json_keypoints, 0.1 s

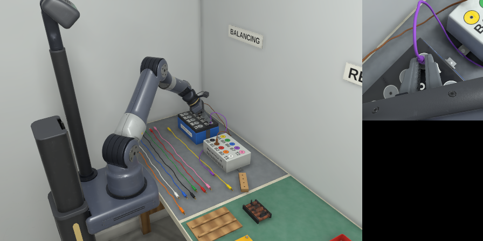R 631 263 115, 49 -31 -81, -53 -85 0, 11. Base. Camera -210 -995 966, 41 77 -49, 87 -49 -4
{"arm": {"points": [571.7, 300.0, 213.1, 639.1, 276.4, 115.4, 622.7, 250.1, 115.5]}, "base": [0.0, 0.0, 0.000]}

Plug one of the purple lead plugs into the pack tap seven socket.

{"arm": {"points": [571.4, 300.4, 214.8, 642.8, 283.0, 117.2, 618.6, 243.9, 117.2]}}
